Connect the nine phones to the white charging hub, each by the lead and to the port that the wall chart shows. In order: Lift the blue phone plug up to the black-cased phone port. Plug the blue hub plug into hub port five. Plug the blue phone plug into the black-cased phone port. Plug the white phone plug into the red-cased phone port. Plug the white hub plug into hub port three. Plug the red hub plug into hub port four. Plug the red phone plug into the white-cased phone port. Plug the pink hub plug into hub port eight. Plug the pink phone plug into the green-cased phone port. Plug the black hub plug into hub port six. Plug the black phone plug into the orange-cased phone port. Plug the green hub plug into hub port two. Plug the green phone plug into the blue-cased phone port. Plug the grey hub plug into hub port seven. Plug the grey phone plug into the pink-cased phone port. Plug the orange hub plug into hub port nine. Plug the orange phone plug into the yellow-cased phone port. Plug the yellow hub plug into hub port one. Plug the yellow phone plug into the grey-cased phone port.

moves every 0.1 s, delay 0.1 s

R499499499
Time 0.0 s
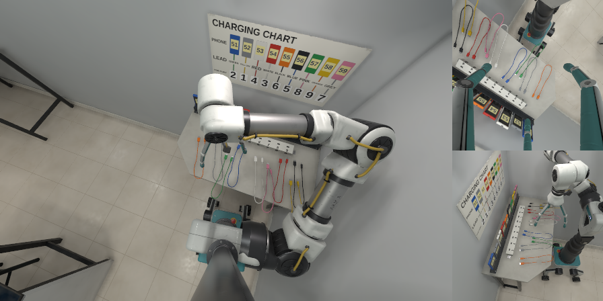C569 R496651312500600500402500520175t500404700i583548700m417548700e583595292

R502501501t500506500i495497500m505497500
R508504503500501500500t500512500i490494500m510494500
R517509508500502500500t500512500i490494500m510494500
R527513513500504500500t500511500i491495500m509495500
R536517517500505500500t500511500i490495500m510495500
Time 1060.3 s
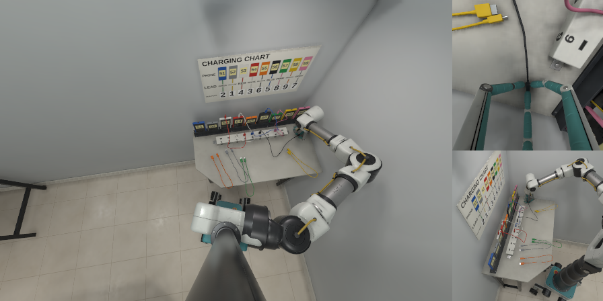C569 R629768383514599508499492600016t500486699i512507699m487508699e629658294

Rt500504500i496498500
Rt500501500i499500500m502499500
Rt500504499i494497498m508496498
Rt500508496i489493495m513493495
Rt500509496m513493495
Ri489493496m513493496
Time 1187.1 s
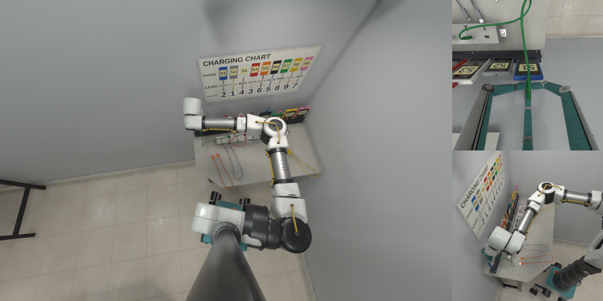C569 R459726389494593536408481534004t500491698i508508698m496503696e550661334

Rt501521492
Rt502521492
Rt502521492
Rt502521492
Rt502521492
R498506497t502521492
R499506497t502521492
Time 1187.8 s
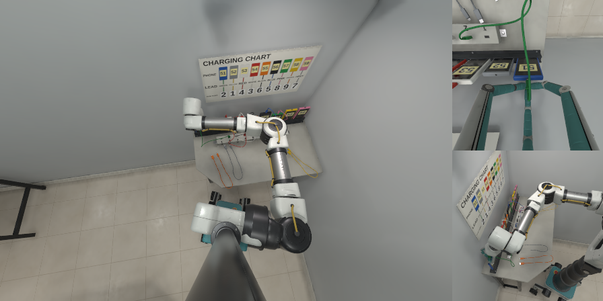C569 R459726389494593536408481534004t500491698i508508698m496503696e550661333

Rt502521492
R498507497t502521492m509494496
R498507497t502521492
R499507497t502521492
Rt502521492
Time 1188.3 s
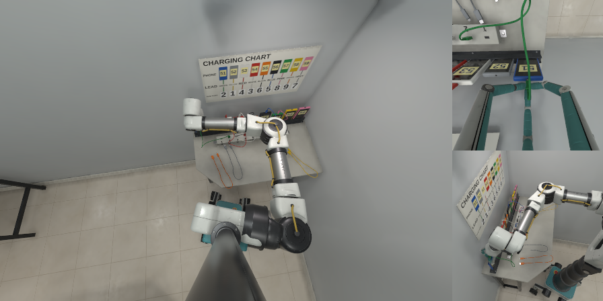C569 R459726388494593536408481534004t500491698i508508698m496503696e550661334

R498507498t502521492
Rt502521492m509495496
Rt502521492
Rt502521492
Rt502521492
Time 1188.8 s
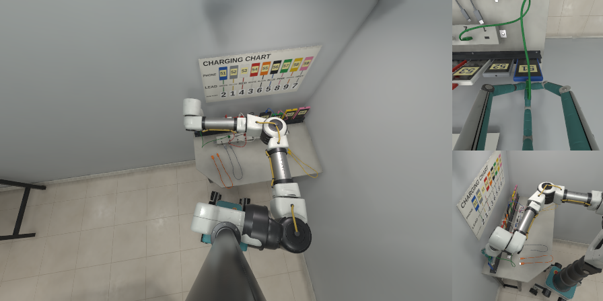C569 R459726388494593536408481534004t500491698i508508698m496503696e550661334

Rt502521492
Rt502521492
Rt502521492
Rt502521492
Rt502521492
Rt502521491m510495495
R498507498499499499500t502522491i478471485m511494495
R498508498499496499500t502522491
R499508499499498500500t502522492i478470485
R499508499500503500500t502522492m510495496
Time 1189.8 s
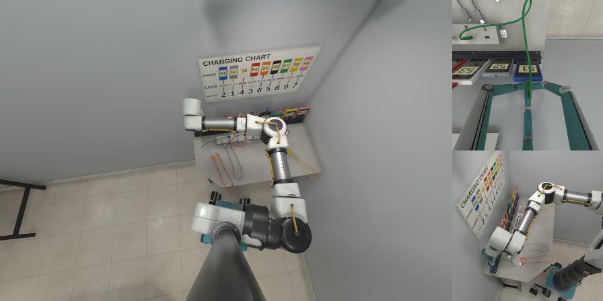C569 R459726388493593536407481532003t500491697i508508698m496503696e550661334

R499508499500502500500t502522492
R498508498500498499500t502522492
R498508498499497499500t502522491
R499508498499501500500t502522491
R499508499499502500500t502522492
